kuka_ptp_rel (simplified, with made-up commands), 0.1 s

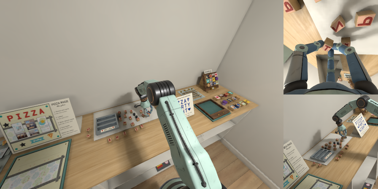R joints 4 53 70 -15 65 47, 562 -103 63, -23 -23 -95, 73 -68 -2, 16, tips 0 -29 147, 8 5 147, -8 5 146. Torso joints 311. Base. Camera 49 178 736, 73 -30 -62, -38 -93 0

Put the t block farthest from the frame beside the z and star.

PTP_REL {A1 -0.05, A2 0.25, A3 0.40, A4 -0.09, A5 -0.17, A6 1.85}
GRIP(1.2)
